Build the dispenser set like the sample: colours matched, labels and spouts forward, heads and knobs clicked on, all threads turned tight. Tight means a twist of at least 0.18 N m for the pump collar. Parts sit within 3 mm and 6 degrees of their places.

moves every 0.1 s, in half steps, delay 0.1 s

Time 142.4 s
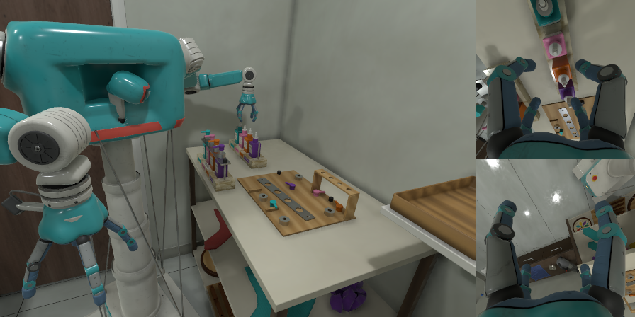C523 R446580328500600500575500566126t500427623i572500623m500572623r428500623e373520323 L519582569497600502567501574075t500545623i545500623m500456623r456500623e450540567

L537496385498532500500e556520494
L537496387500532500500e563508499
L537498389500532500500e572486505
L537498387498532502500e583478503
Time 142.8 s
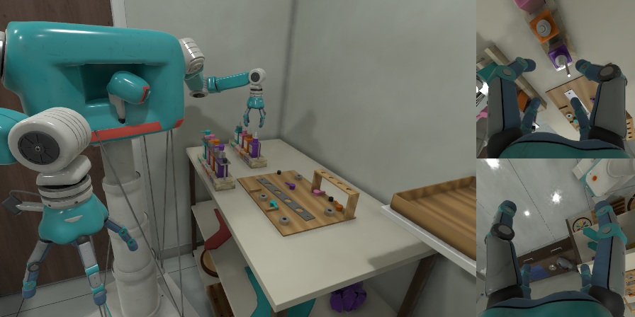C523 R446580328500600500575500566126t500427623i572500623m500572623r428500623e373520323 L527581544498600502583501555075t500545623i545500623m500456623r456500623e464541567

L537498385498534502500e594474497
L537498387498534500500e599472490
L535498388498532500500e603468480
L534504390498530500500e604480466
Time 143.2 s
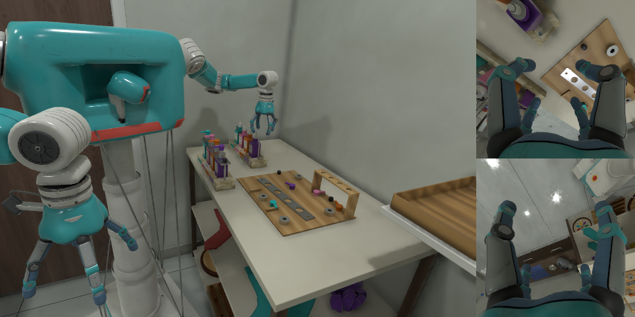C523 R446580328500600500575500566126t500427623i572500623m500572623r428500623e373520323 L536581519498600503595501532075t500545623i545500623m500456623r456500623e486535564

L535514395498532500500e598498453
L532534404498532500500e581514446
L528554414498530500500e565524443
L525572419498532500500e556536439
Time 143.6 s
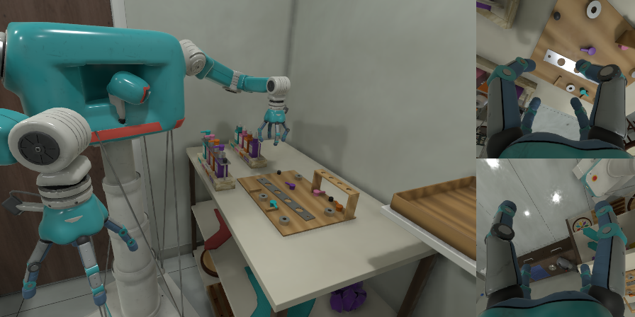C523 R446580328500600500576500566126t500427623i572500623m500572623r428500623e373520323 L543587496498600503600502509075t500545623i545500623m500456623r456500623e505536553

L525580421500534500500e547548433
L525582419500532500500e538554428
L525580421498530500500e530552426
L520578435498526498500e520548433
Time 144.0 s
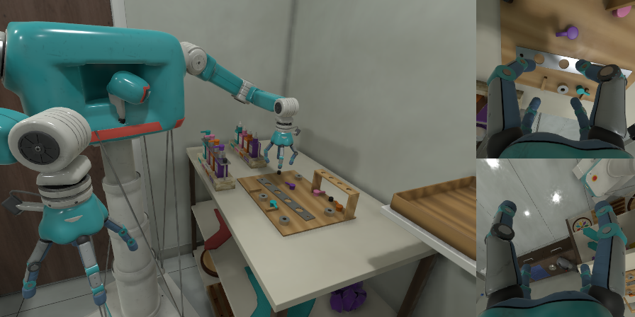C523 R446580328500600500576500566126t500427623i572500623m500572623r428500623e373520323 L549605479498600503599503484075t500545623i545500623m500456623r456500623e514547537

L516572448498522498500e510542443
L508552469
L502530488500504500500
L500512500500502500500
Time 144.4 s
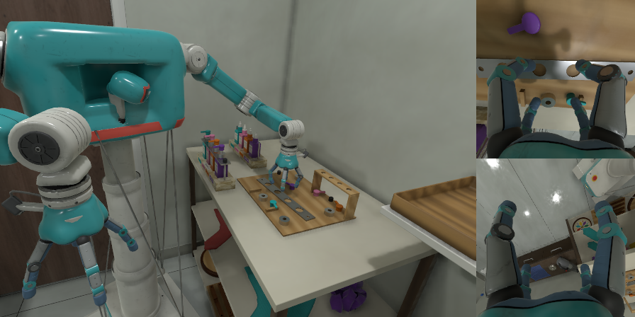C523 R446580328500600500575500566126t500427623i572500623m500572623r428500623e373520323 L552620469499600503596502472075t500545623i545500623m500456623r456500623e516554528

hold
L498498502
hold
hold
L500504502
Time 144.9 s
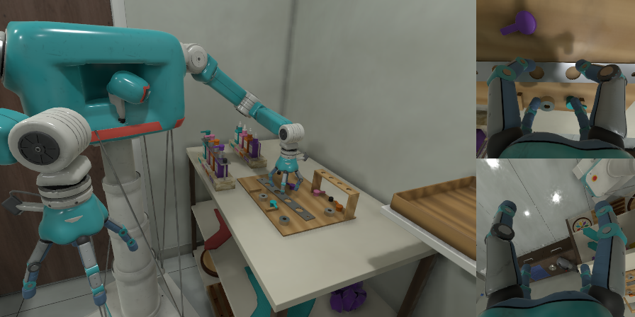C523 R446580328500600500575500566126t500427623i572500623m500572623r428500623e374520323 L552621469499600503596502471075t500545623i545500623m500456623r456500623e515554528

L498512502
L498524502500500498500
L497530504
L497530504
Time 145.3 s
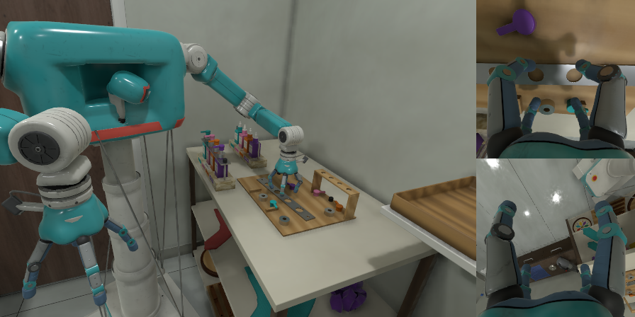C523 R446580328500600500575500566126t500427623i572500623m500572623r428500623e374520323 L552625469499600503596502471075t500545623i545500623m500456623r456500623e514556527

L498526502
L500516500
L500506500
hold
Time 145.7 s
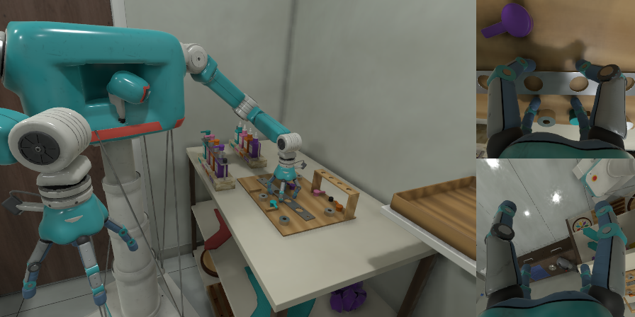C523 R446580328500600500575500566126t500427623i572500623m500572623r428500623e374520323 L552630469499600503596502471075t500545623i545500623m500456623r456500623e514557526

hold
Lt500495500i495500500m500505500r505500500
hold
Lt500495500i495500500
Lt500495500i495500500m500505500r505500500
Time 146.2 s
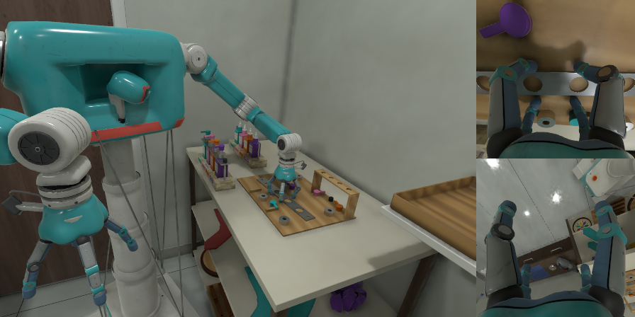C523 R446580328500600500575500566126t500427623i572500623m500572623r428500623e374520323 L551630469499600503596502471067t500540623i540500623m500459623r460500623e514557526

Lt500495500i495500500m500505500r505500500
Lt500495500i495500500m500505500r505500500
Lt500495500i495500500m500505500r505500500
Lt500501500i500500499m500505500r500500501
Li501500500m500505500r499500500
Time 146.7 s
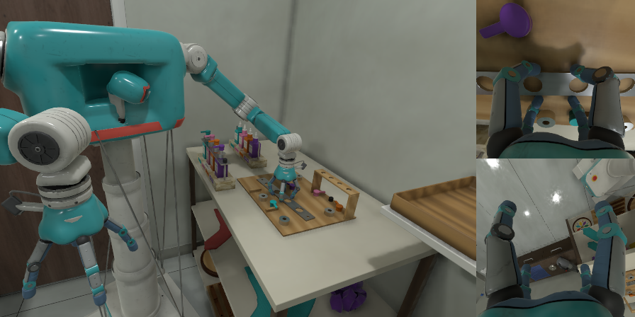C523 R446580328500600500575500566126t500427623i572500623m500572623r428500623e374520323 L552630469499600503596502471059t500537623i537500623m500464623r463500623e514557526

Lt500496499i494500499m500505499r505500499
Lt500491498i489500498m500507498r509500498
Lt500492499m500508498r510500498
Lm500508498
L498500502498502500500t500495499i491500498m500508498r509500498
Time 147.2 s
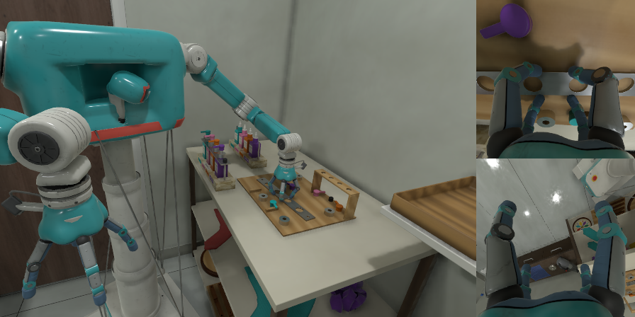C523 R446580328500600500575500566126t500427623i572500623m500572623r428500623e374520323 L552630469500600503596501471052t500532622i534500623m500466622r465500623e514557526

Lt500495499i490500498m500509498r510500498
L500502502500500500500t500494498i488500497m500511497r511500497
Lt500493498i487500497m500512497r512500497
Lt500492498i485500497m500513497r514500497
L500494502t500491497i484500496m500515496r515500496
L500480502t500490497i483500495m500516495r516500495
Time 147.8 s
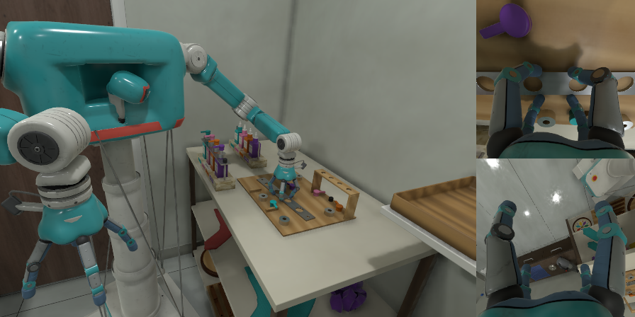C523 R446580328500600500575500566126t500427623i572500623m500572623r428500623e374520323 L552630469500600503595501470052t500531623i534500623m500466623r466500623e514557527

L499454504500498500500t500489497i481500494m500517495r518500495
L497428506500494500500t500488496i480500493m500519494r519500494
L494418513500484500500t500487495i479500492m500520493r520500493e503476527
L491422525500472500500t500486495i477500492m500521492r522500492
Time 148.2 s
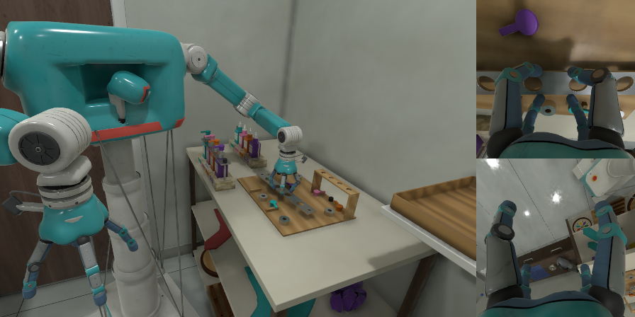C523 R446580328500600500575500566126t500427623i572500623m500572623r428500623e374520323 L551619470500600503597501474051t500531623i534500623m500466623r466500623e515552531

L488430534500462502500t500485495i476500491m500523492r523500492
L487436538500458502500t500484494i475500490m500524491r524500491
L487440540500456500500
L487440540500454500500
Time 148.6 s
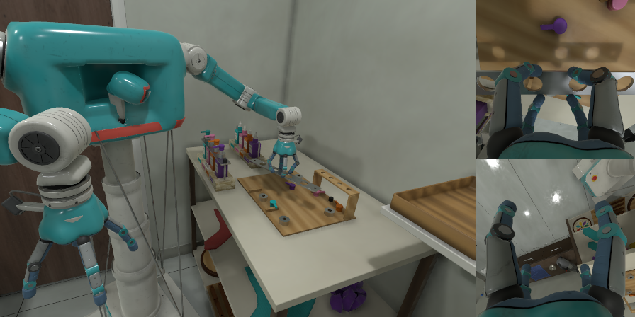C523 R446580328500600500575500566126t500427623i572500623m500572623r428500623e374520323 L549604477499600503600501503051t500531623i534500623m500466623r466500623e512547540

L487438538498454500500
L487440538498456500500e478488531
L487440540500456502500e482478531
L487440540500454502500e487458536
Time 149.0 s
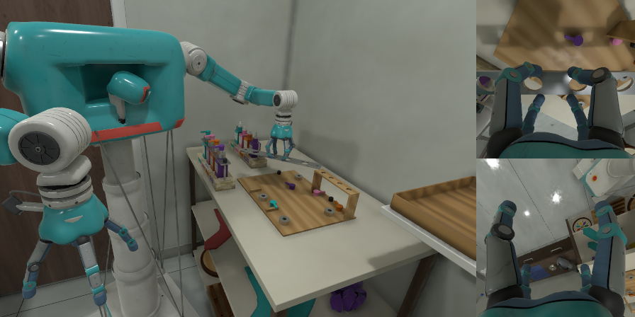C523 R446580328500600500575500566126t500427623i572500623m500572623r428500623e374520323 L546591486499600501593500537051t500531623i534500623m500466623r466500623e508542547

L487440540500454500500e489448537
L487444540500456500500e485450536
L486452544500456502500e475466534
L482466552500454502500e465470536
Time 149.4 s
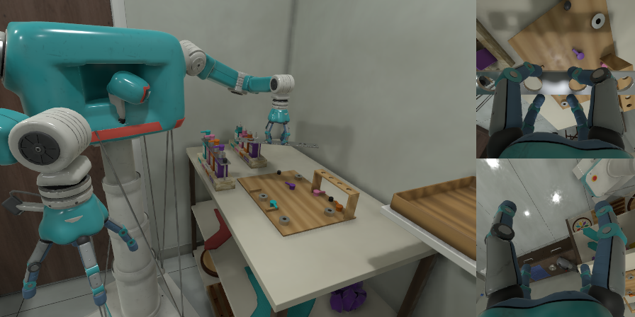C523 R446580328500600500575500566126t500427623i572500623m500572623r428500623e374520323 L544579495499600501574500567051t500531623i534500623m500466623r466500623e504532555

L481480562500454500500e454474538
L480490567500454500500e445492535
L479496569500454500500
L480498567502454500500
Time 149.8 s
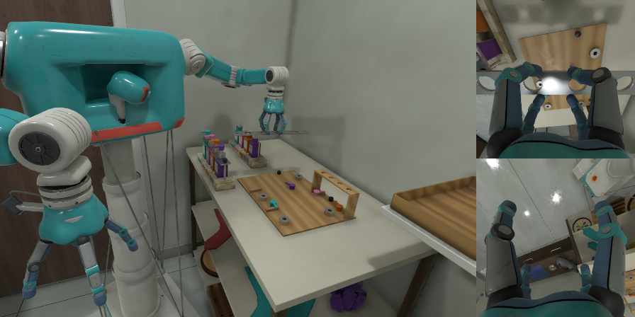C523 R446580328500600500575500566126t500427623i572500623m500572623r428500623e374520323 L539576508499600501546500589051t500531623i534500623m500466623r466500623e492530564

L480498567502454500500
L479498569500454500500
L477498569500456500500
L477498569500456500500
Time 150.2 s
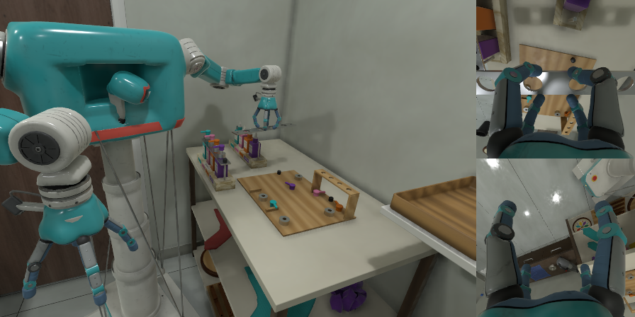C523 R446580328500600500575500566126t500427623i572500623m500572623r428500623e374520323 L535576523499600501512499599051t500531623i534500623m500466623r466500623e478532568

L480498567500456500500
L479498569502454500500
L479498569502454500500
L480498567500454500500e453512500
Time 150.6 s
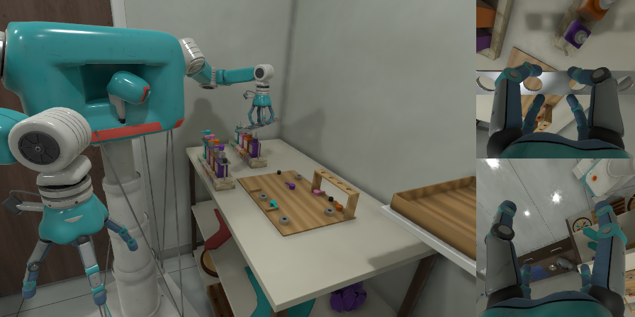C523 R446580328500600500575500566126t500427623i572500623m500572623r428500623e374520323 L530576538499600501477498597051t500531623i534500623m500466623r466500623e465533570

L480502567500454500500e456522494
L480510565500454500500
L480516563500456500500
L482518564500456500500
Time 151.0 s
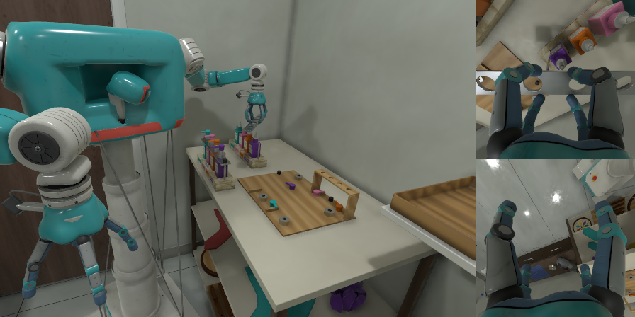C523 R446580328500600500575500566126t500427623i572500623m500572623r428500623e374520323 L525578553499600501445499583051t500531623i534500623m500466623r466500623e456537569

L482522564500454500500
L482524564500454500500
L481524562500456502500
L481522558500458502500
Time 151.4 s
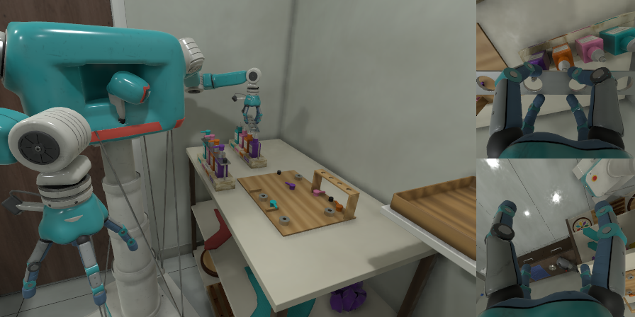C523 R446580328500600500575500566126t500427623i572500623m500572623r428500623e374520323 L521583567498600500420498559051t500531623i534500623m500466623r466500623e450539567

L485516548502466500500
L492508531502478500500
L495504515500488500500
L499500506
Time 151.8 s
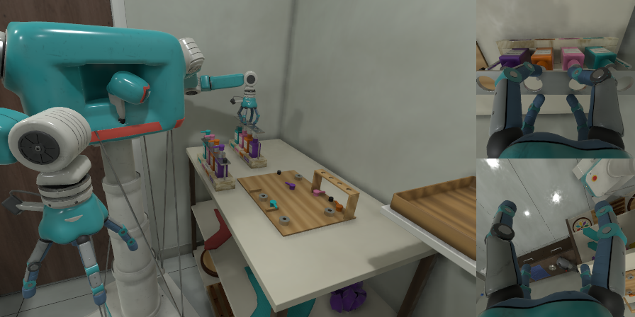C523 R446580328500600500575500566126t500427623i572500623m500572623r428500623e374520323 L518587575497600501408497540051t500531623i534500623m500466623r466500623e448540567

hold
hold
hold
hold
L498502500
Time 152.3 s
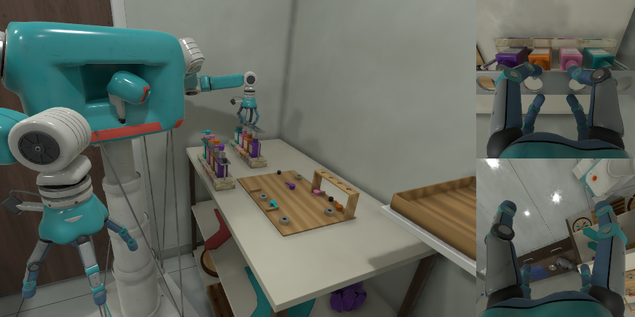C523 R446580328500600500575500566126t500427623i572500623m500572623r428500623e373520323 L518587576497600500408497539051t500531623i534500623m500466623r466500623e448540567

L498506500
L500516498
L500524498502500500500
L500526500
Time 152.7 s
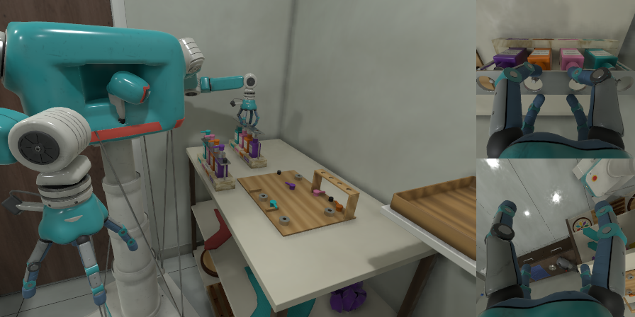C523 R446580328500600500575500566126t500427623i572500623m500572623r428500623e373520323 L518591575497600501408497539051t500531623i534500623m500466623r466500623e448542566

L500524502
L498518502
L498510500
hold
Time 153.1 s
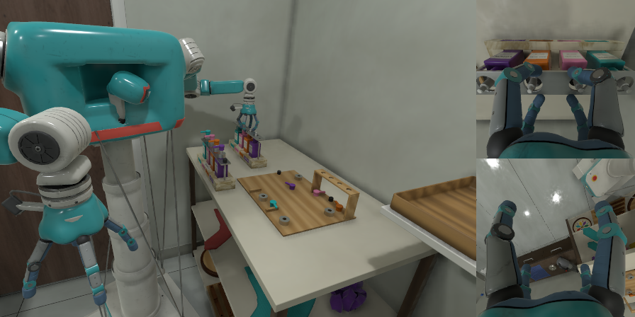C523 R446580328500600500575500566126t500427623i572500623m500572623r428500623e374520323 L518596576497600501408497540051t500531623i534500623m500466623r466500623e448544565

L500498500
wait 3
L500498500498502500500
L502500502
L502502502
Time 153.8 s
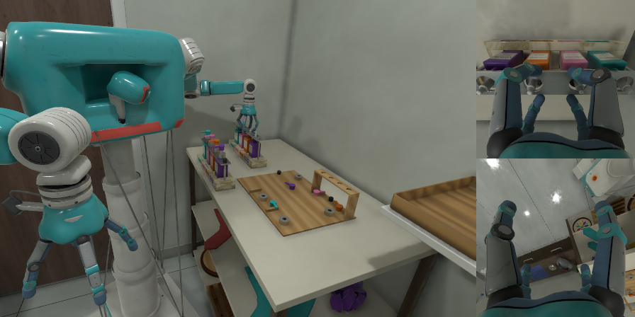C523 R446580328500600500575500566126t500427623i572500623m500572623r428500623e374520323 L518596575497600500408497540051t500531623i534500623m500466623r466500623e448544565

L500502500
L498502500
L498504500
L498506500
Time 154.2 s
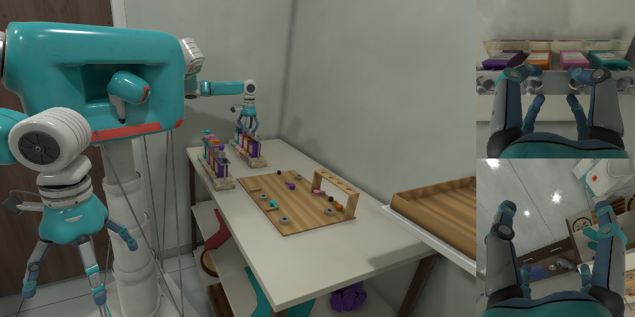C523 R446580328500600500575500566126t500427623i572500623m500572623r428500623e374520323 L518597576497600501409497540051t500531623i534500623m500466623r466500623e448544565

L500508502
L500506502
L500506500
L498508500
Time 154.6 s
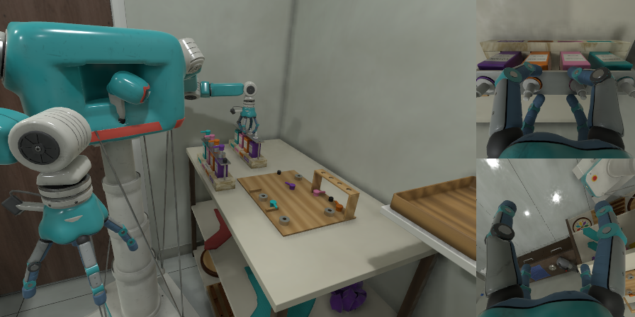C523 R446580328500600500575500566126t500427623i572500623m500572623r428500623e374520323 L518599576497600500409497540051t500531623i534500623m500466623r466500623e448545564

L498508500
L500508500
L500508500
L500508502
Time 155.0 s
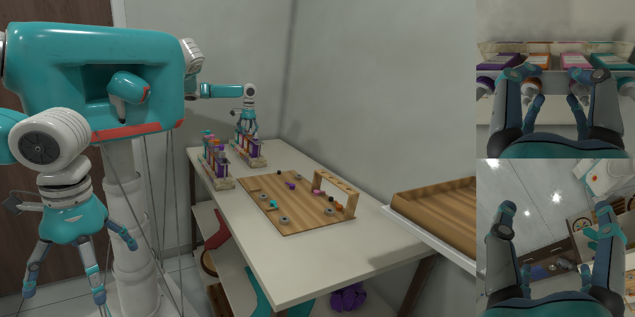C523 R446580328500600500575500566126t500427623i572500623m500572623r428500623e374520323 L518602576497600500409497540051t500531623i534500623m500466623r466500623e448546564

L500508500
L500504500
L500496500
hold
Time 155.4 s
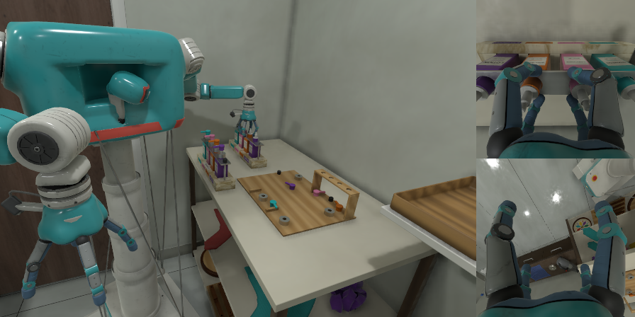C523 R446580328500600500575500566126t500427623i572500623m500572623r428500623e373520323 L518603576497600501409497540051t500531622i534500623m500466623r466500623e448546564

L500498500
hold
hold
hold
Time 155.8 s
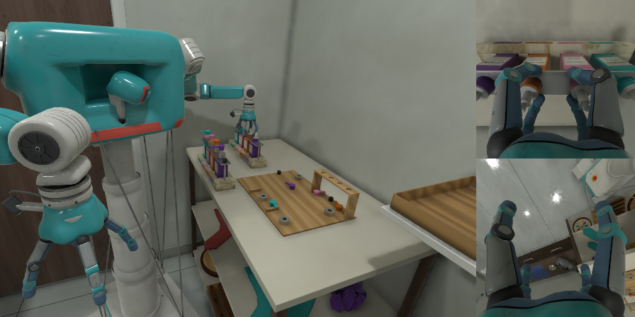C523 R446580328500600500575500566126t500427623i572500623m500572623r428500623e374520323 L518603576497600501409497540052t500531622i534500623m500466623r466500623e448546563

L500498500t500485495i476500491m500523492r523500492
Lt500493498i486500496m500513496r514500496
Lt500504500i499500499m500500499r500500499
Lt500509500i506500500m500493500r494500500
Lt500510500i507500500m500492500r492500500
Lt500509501i508500501m500492501
Lt500503500i504500500m500496500r496500500
L500496500i501500500m500499500r499500500
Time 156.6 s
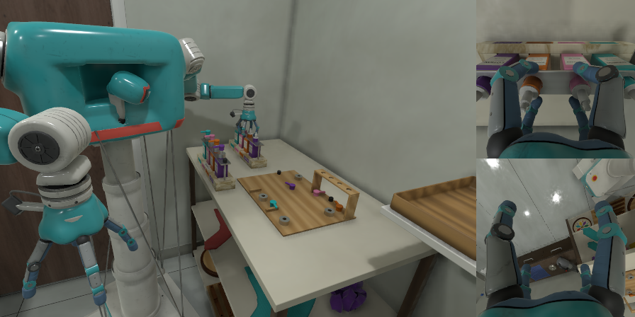C523 R446580328500600500575500566126t500427623i572500623m500572623r428500623e374520323 L518603576497600501409497540069t500542623i541500623m500459623r459500623e448546563

L500484500t500499500
L500464500
L503438496
L506420489500498502500
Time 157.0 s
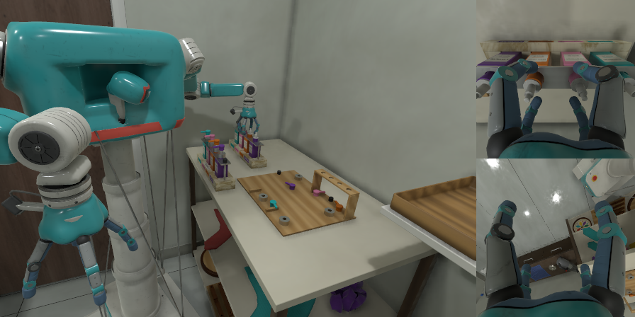C523 R446580328500600500575500566126t500427623i572500623m500572623r428500623e374520323 L519595575497600501409497540068t500541623i541500623m500459623r459500623e448543565

L522426469500496502500
L542444451500492500500
L559464432500490500500
L570478417500488500500
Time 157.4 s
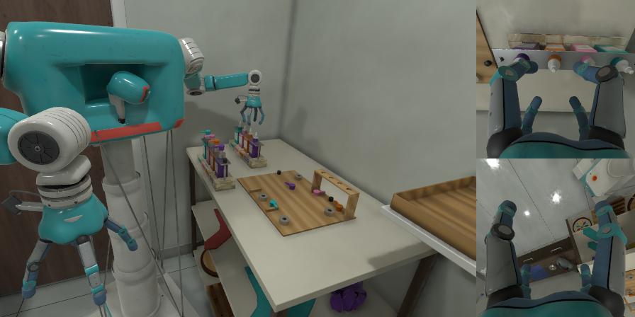C523 R446580328500600500575500566126t500427623i572500623m500572623r428500623e374520323 L527583565497600501406497535068t500541623i541500623m500459623r459500623e457541567

L573486412498488500500e585502493
L573492410498488500500e589488494
L573496412498488500500e589476494
L573498412500488500500e591468490
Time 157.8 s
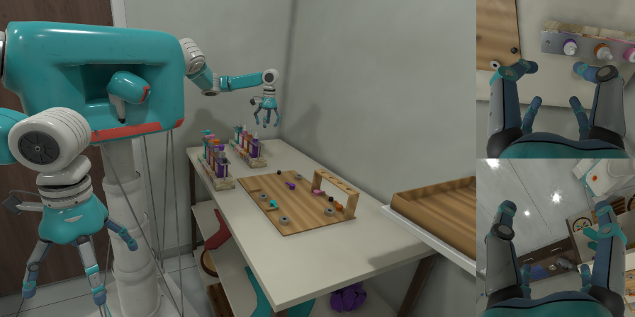C523 R446580328500600500575500566126t500427623i572500623m500572623r428500623e373520323 L544581545497600501404497526068t500541623i541500623m500459623r459500623e477539566

L571500413500488500500e593472480
L571504413498488500500
L565520420498488500500
L557542431500488500500
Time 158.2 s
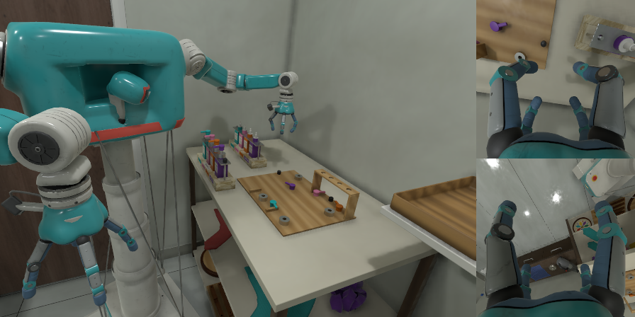C523 R446580328500600500576500566126t500427623i572500623m500572623r428500623e373520323 L559584527497600501402497517068t500541623i541500623m500459623r459500623e497536559

L549568442500488498500
L544584449498488498500
L539590452498488500500
L537590454500488500500
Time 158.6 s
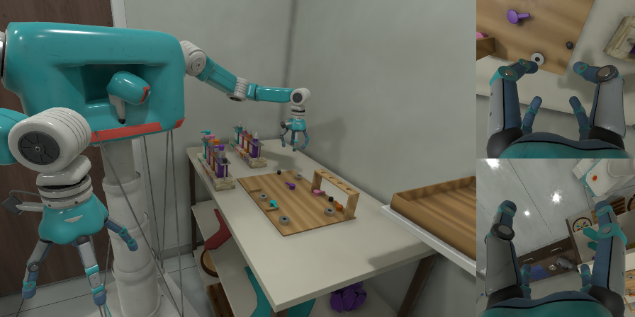C523 R446580328500600500575500566126t500427623i572500623m500572623r428500623e373520323 L570601515497600502400497508068t500541623i541500623m500459623r459500623e507544547

L531586461500490498500
L524578470498492498500
L513556482
L505532493500498500500
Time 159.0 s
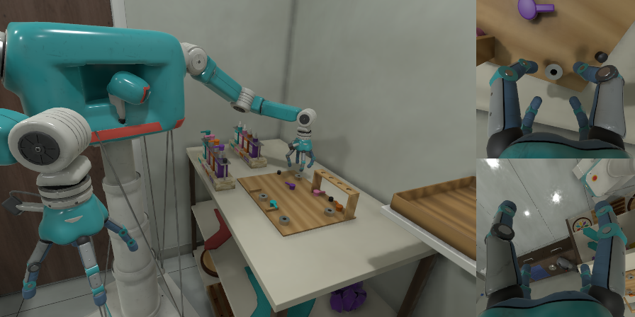C523 R446580328500600500575500566126t500427623i572500623m500572623r428500623e373520323 L575618508497600501400497502068t500541623i541500623m500459623r459500623e511552536

L500514500
L500502502
hold
hold
Lt500496500i496500500m500504500r504500500
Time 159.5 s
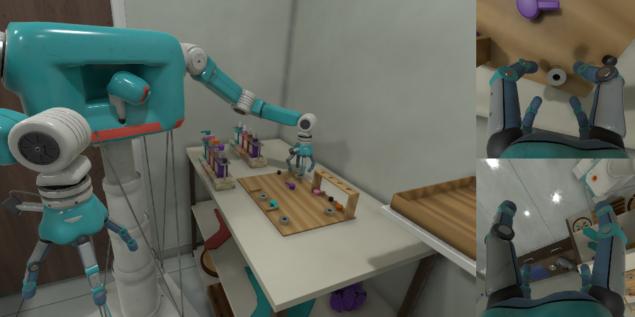C523 R446580328500600500575500566126t500427623i572500623m500572623r428500623e374520323 L575621508497600502400497502068t500541623i541500623m500459623r459500623e511553535

Lt500493500i493500500m500508500r508500500
Lt500495499i492500499m500507499r507500499
Lt500498500i497500500m500502500r502500500
Lt500496500i495500500m500504500r504500500
Lm500504501r504500501
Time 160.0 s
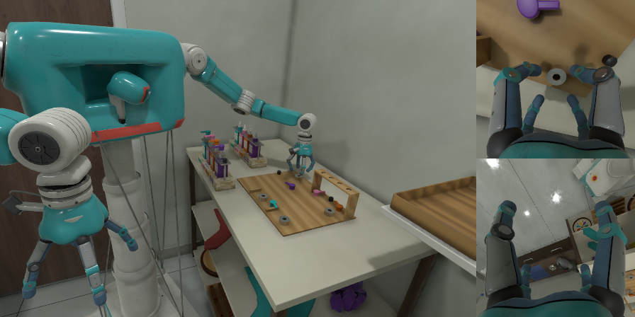C523 R446580328500600500575500566126t500427623i572500623m500572623r428500623e374520323 L575620508497600502400497502057t500535623i535500623m500465622r465500622e511553535

Lt500496500
Lt500496499i493500499m500506499r506500499
Lt500489497i484500495m500516495r516500495
L498500500t500497500i495500499m500506499r506500499
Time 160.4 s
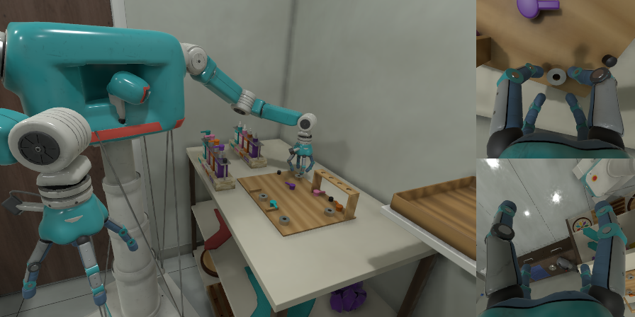C523 R446580328500600500575500566126t500427623i572500623m500572623r428500623e374520323 L575620508497600502400497502047t500530622i529500623m500470623r470500623e511553535

L500502502t500502501i504500501m500497501r497500501
L499510504500500498500
L499518504
L499528504
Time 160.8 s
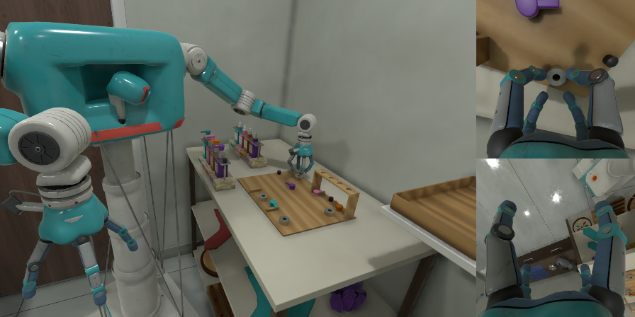C523 R446580328500600500575500566126t500427623i572500623m500572623r428500623e374520323 L575622508498600502400498502045t500530623i529500623m500471623r471500623e511554534

L499534504
L500526502
L500514502
L500506502
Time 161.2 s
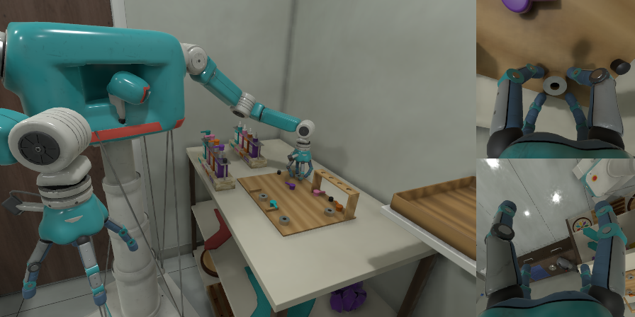C523 R446580328500600500575500566126t500427623i572500623m500572623r428500623e373520323 L575629509498600502400498502047t500530623i530500623m500470623r470500623e511556532

hold
hold
Lt500496500i496500500m500504500r504500500
Li495500500
Lt500496500m500505500r505500500
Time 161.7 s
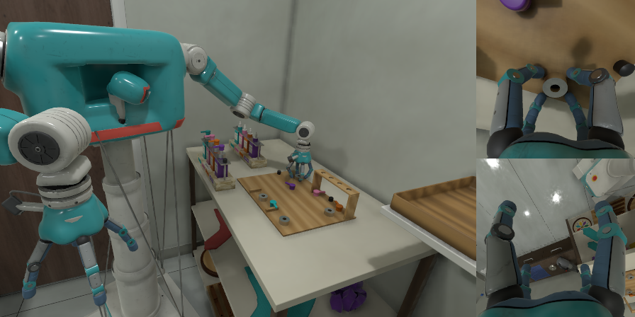C523 R446580328500600500575500566126t500427623i572500623m500572623r428500623e373520323 L575629509498600502400498502042t500528623i528500623m500472623r472500623e511556532

Lt500496500i495500500m500505500r505500500
Lt500496500i495500500m500505500r505500500
Lt500496500i495500500m500505500r505500500
Lt500496500i495500500m500505500r505500500
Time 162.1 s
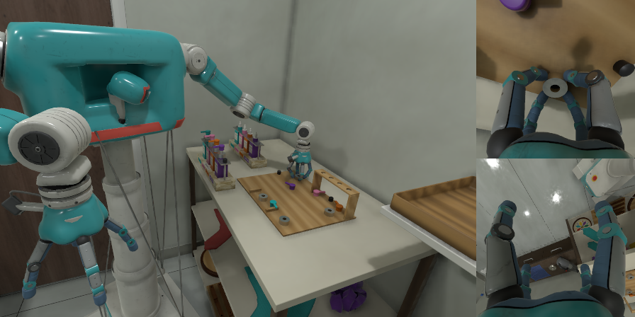C523 R446580328500600500575500566126t500427623i572500623m500572623r428500623e374520323 L575629509498600502400498502033t500523623i523500623m500477623r477500623e511556532

Lt500496500i495500500m500505500r505500500
Lt500498499i495500498m500504498r504500498
Lt500493497i489500495m500511495r511500495
Lt500489494i482500491m500518491r517500491
Lt500488494i482500491r518500491
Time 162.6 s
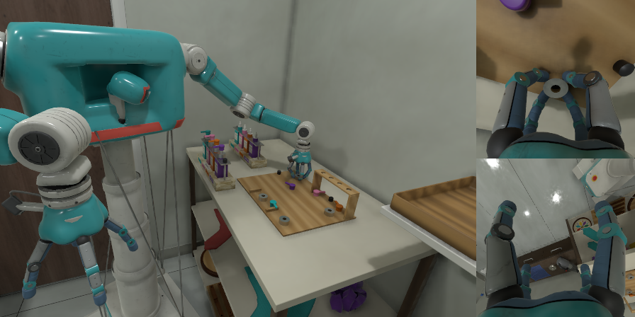C523 R446580328500600500575500566126t500427623i572500623m500572623r428500623e374520323 L575629509498600502400498502029t500521623i521500623m500479623r479500623e511556532

L498496500t500489495
L498484502500496500500r517500492
L495468507500490500500
L487442518500474500500
